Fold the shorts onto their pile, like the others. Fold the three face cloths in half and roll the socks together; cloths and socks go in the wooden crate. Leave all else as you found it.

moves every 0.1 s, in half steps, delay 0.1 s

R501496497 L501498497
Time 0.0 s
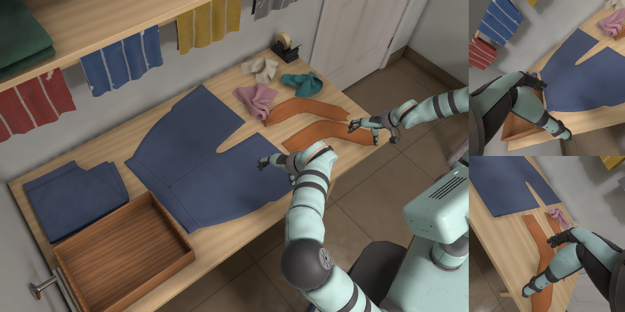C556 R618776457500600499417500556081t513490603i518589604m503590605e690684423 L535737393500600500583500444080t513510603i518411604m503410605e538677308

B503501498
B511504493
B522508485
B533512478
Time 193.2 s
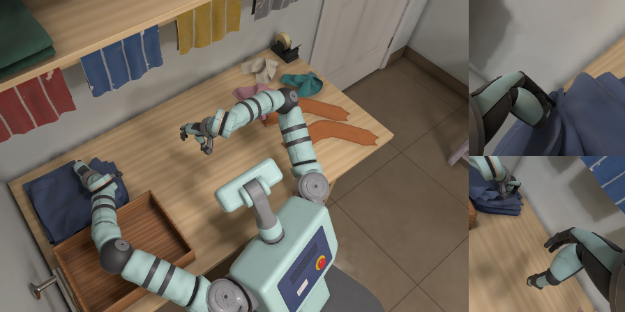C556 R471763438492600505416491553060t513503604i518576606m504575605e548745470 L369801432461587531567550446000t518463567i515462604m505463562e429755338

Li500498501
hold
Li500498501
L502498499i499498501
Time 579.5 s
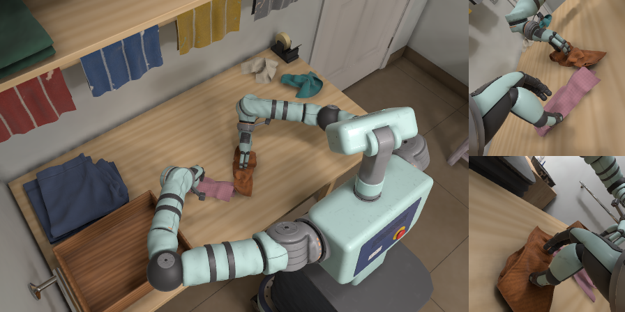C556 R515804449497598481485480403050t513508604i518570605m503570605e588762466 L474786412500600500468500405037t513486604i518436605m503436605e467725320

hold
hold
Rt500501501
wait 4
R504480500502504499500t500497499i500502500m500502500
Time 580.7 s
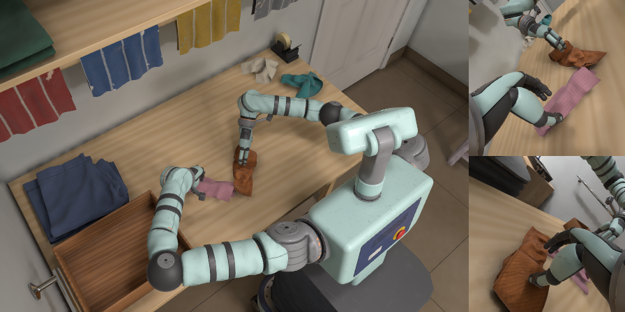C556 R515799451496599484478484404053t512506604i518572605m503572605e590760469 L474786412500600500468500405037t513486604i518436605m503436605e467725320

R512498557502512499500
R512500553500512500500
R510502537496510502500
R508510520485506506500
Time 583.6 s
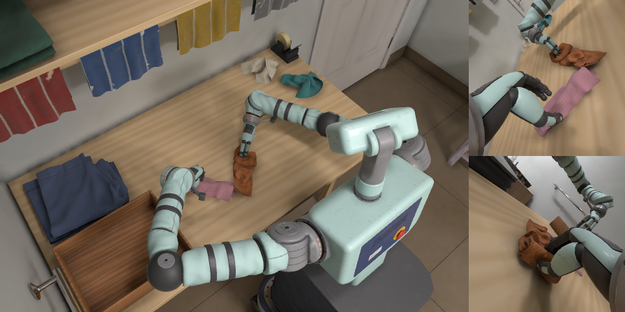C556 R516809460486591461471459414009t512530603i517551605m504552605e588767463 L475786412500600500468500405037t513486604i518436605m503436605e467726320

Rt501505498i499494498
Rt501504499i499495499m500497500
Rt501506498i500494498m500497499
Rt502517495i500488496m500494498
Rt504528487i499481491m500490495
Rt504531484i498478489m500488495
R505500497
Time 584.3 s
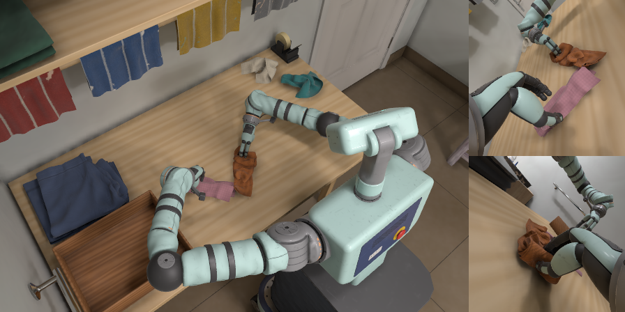C556 R515808460486591461471459414008t513530604i519550605m504551605e588767463 L475786412500600500468500405037t513486604i518436605m503436605e467726320

hold
Rt504530484
Ri497477489m501488495
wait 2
R504498498505500497500t504531484
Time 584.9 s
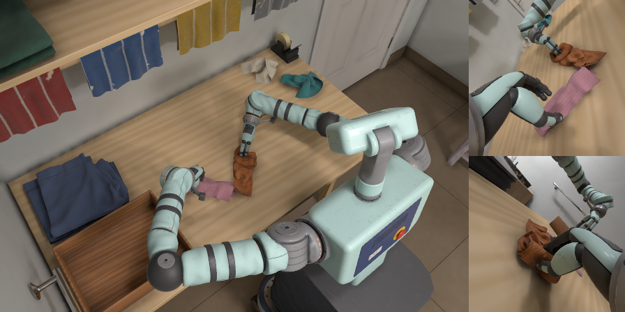C556 R515808459486591461471459414007t513530604i518550605m504550605e588767463 L475786412500600500468500405037t513486604i518436605m503436605e467726320

R503492496512500496500
R504488495518500495500m500488495
R503486494521500493500i499476488
R502484495523500492500t505532483m500488494
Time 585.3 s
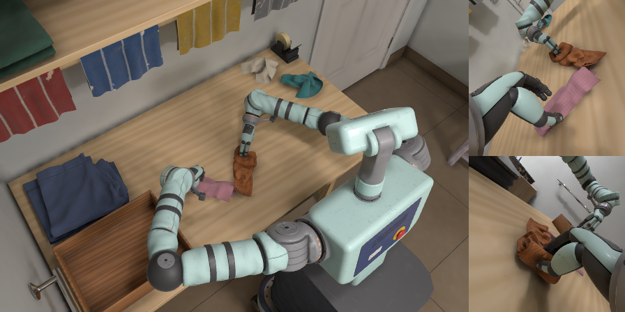C556 R515807459489594468470466411007t513530604i518549605m504550605e590768465 L474786412500600500468500405037t513486604i518436605m503436605e467726320

R501482493525500492500
R500482491527500491500i499477489
R500482491527500491500
R500480491529498491500m501489495
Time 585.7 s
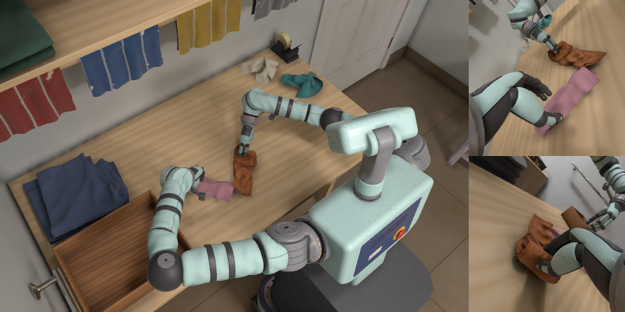C556 R515804458495599487468486406006t512529604i517548605m503548604e592765467 L474786412500600500468500405037t513486604i518436605m503436605e467725320

R501480488531496491500
R500480487531496491500i498477488m501489495
R499478485531496491500t504534482m500489495
R500480482533494490500e476464497
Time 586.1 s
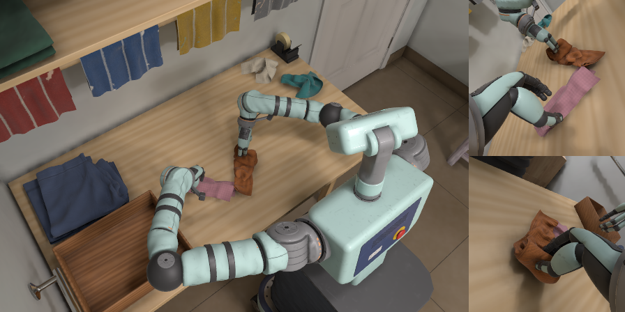C556 R515801457503599511470511405006t513529604i518547605m505547604e590760468 L474786412500600500468500405037t513486604i518436605m503436605e467725320

R499484480534494491500
R498490479534494491500m500489495
R500494478534492491500
R500496478532490492500
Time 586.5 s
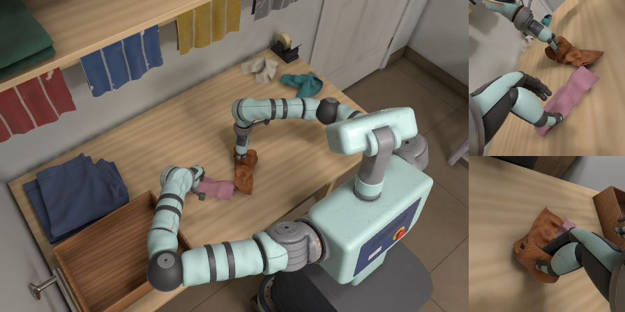C556 R514798454509593536476537410006t513528605i518546605m504547604e585753467 L474786412500600500468500405037t513486604i518436605m503436605e467726320

R499498476530490493500
R500500473529490494500t505535482
R502502474529490494500
R503502471527490495500
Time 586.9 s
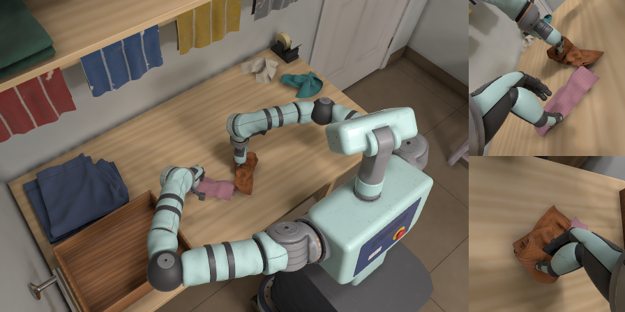C556 R513798449511581558485559420006t513528605i518546605m503547605e579749463 L474786412500600500468500405037t513486604i518436605m503436605e467726320

R503502471523490497500t505535481
R503506471520490499500
R501510468515490499500
R502512470513492500500
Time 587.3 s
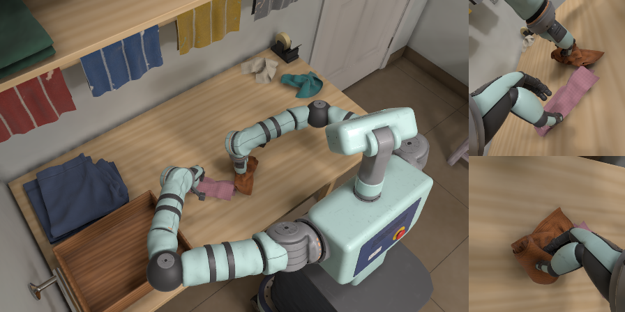C556 R513799443508568573493573432005t513529604i518546605m503547605e574748458 L474786412500600500468500405037t513486604i518436605m503436605e467726320

R503512471513492500500
R505506479
R504500491502498499500
hold
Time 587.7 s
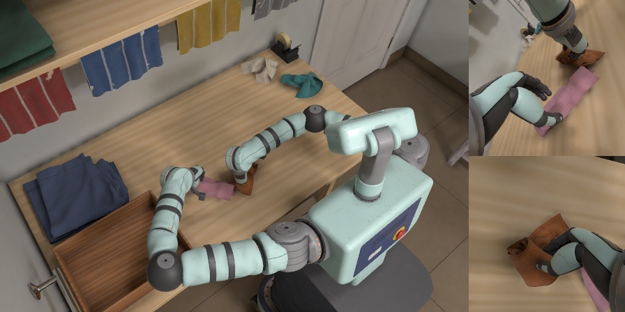C556 R513802438504562579497579438005t513529604i518546605m503547605e572748454 L474786412500600500468500405037t513486604i518436605m503436605e467726320

hold
hold
hold
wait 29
R502498495491500500500
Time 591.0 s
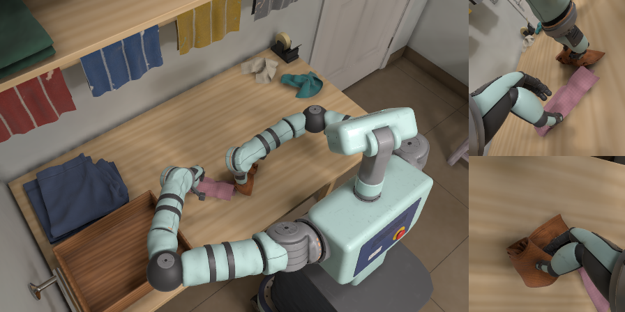C556 R513802437504562578497579438005t513529604i518546605m503547605e571748454 L474786412500600500468500405037t513486604i518436605m503436605e467726320

R503500489480500501500
R503502489472500503500
R503500492468500503500
R503498494465500502500i498477488
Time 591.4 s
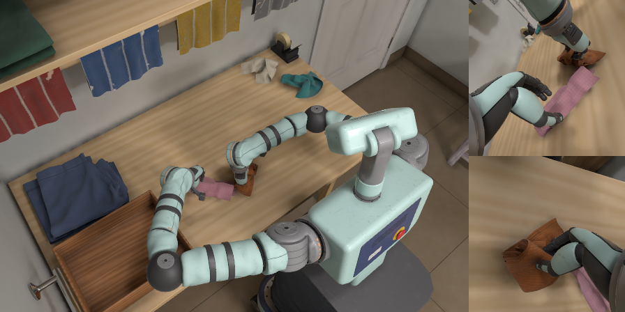C556 R513803435503574567496567426005t513530604i518547605m503547605e573751456 L474786412500600500468500405037t513486604i518436605m503436605e467726320

R503500496465500502500m501488494
R502500499469500501500
R503498501476500501500
R503496501487500500500
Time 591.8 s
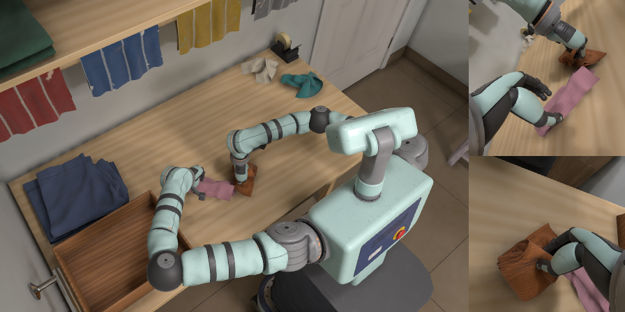C556 R513804434502588547496547412005t513530604i518547606m505548606e578755459 L475786412500600500468500405037t513486604i518436605m503436605e467726320

R504496500
hold
hold
R504498498492500502500t504533483i498477488
R504498495483500502500t502522490i499487493m498495496
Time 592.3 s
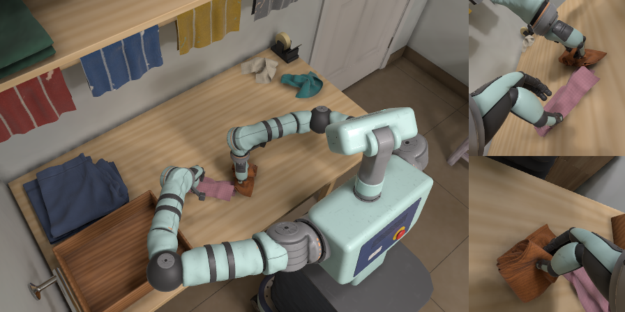C556 R513804434502590544496544410005t513530604i518547606m506548606e579756460 L474786412500600500468500405037t513486604i518436605m503436605e467726320

R504498495480500501500t500499499i500506499m498509499
R504498498480500501500t500482501i499519500m498517500
R504498498480500501500t500478501i498520500m499515500
R502496499482500500500t500478500i498517499m499514499
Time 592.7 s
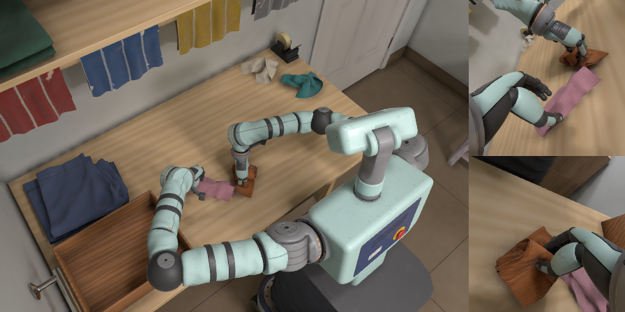C556 R513804433501595531495531405016t513527604i519555605m504556605e581759461 L475786412500600500468500405037t513486604i518436605m503436605e467726320

R504498498482500500500t500488499i500506499m500506499
R503498496482500500500t500498500
R503496496480500501500t500502500i501498500
R504494498479500502500t500503500
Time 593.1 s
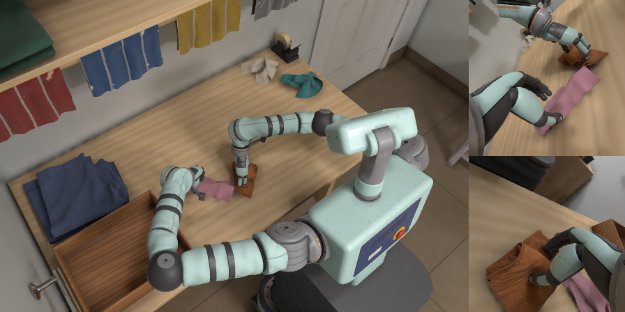C556 R513804432501599517495517402049t513507604i518569605m503568605e582762461 L474786412500600500468500405037t513486604i518436605m503436605e467726320

R504496498480500501500
R502496499480500501500
R502496499482500500500t500501500
R504494498483500502500t500502500
